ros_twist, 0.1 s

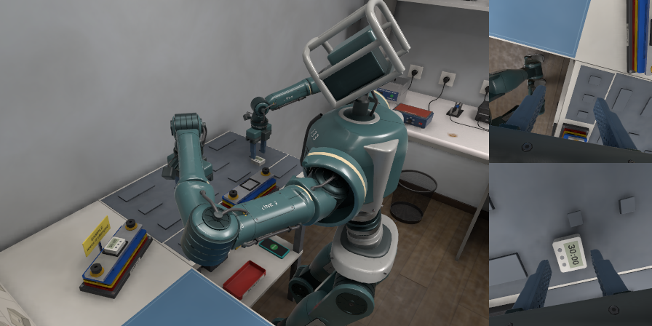R 435 -327 47, 0 0 -100, -27 -96 0, 52. L 365 278 250, 0 0 -100, 98 -22 0, 63. Base. Camera -73 918 849, 35 -77 -54, -91 -42 2

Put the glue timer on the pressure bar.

right_twist: {linear: {x: 0.000, y: 0.002, z: -0.070}, angular: {x: 0.00, y: 0.00, z: 0.00}}
right_gripper: {position: 0.052}
left_twist: {linear: {x: 0.000, y: 0.000, z: 0.000}, angular: {x: 0.00, y: 0.00, z: 0.00}}
left_gripper: {position: 0.063}
cmd_vel: {linear: {x: 0.000, y: 0.000}, angular: {z: 0.00}}
